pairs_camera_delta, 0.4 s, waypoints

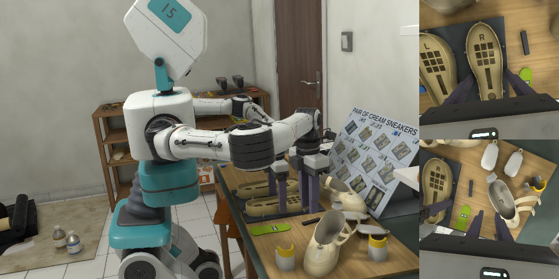R 288 192 1024, 10 95 28, 32 24 -92, 34. L 239 219 1242, 10 95 29, 14 27 -95, 96. Base. Camera 635, -10 -95 -29

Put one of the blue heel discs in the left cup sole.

R: position x=+6 y=+3 z=+19 rotation rx=+0.3 ry=-0.1 rz=-0.1 | L: position x=-4 y=-22 z=-3 rotation rx=+0.0 ry=+0.8 rz=+0.4 | base forward=+0 left=+0 turn_left=+0.0
